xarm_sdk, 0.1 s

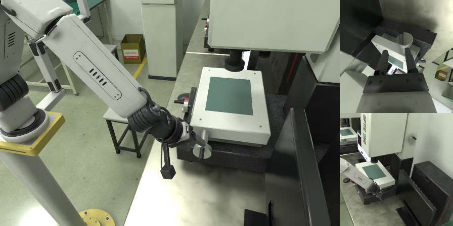R 628 13 292, 52 34 -78, -83 -1 -56, 37. Camera 671 -380 755, -19 73 -66, 98 22 -4
arm.set_servo_cartesian([628.3, 13.2, 291.8, -144.2, 16.2, -77.8])
arm.set_gripper_position(463)

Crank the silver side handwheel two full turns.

arm.set_servo_cartesian([635.8, 19.1, 265.1, -144.3, 16.4, -78.1])
